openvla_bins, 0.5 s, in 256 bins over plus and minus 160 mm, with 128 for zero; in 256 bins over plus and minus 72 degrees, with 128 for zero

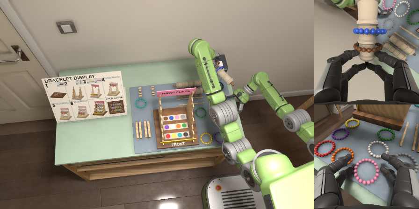R 419 27 1572, -64 68 37, -59 -74 33, 69, tips 19 -42 147, 18 43 147, -18 43 146, -18 -44 146. L 280 -227 1383, 39 8 92, -70 67 24, 29, tips 19 23 145, 18 -23 146, -18 -7 140, -18 9 142. Base. Camera 1474, 1 -42 -91

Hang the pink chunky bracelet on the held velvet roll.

128 127 126 128 128 128 98 128 136 127 128 118 126 128 121 127 128 134 127 128 128 128 128 128 128 30 128 128 128 129 128 129 128 128 128 128 128 129 128 128 128
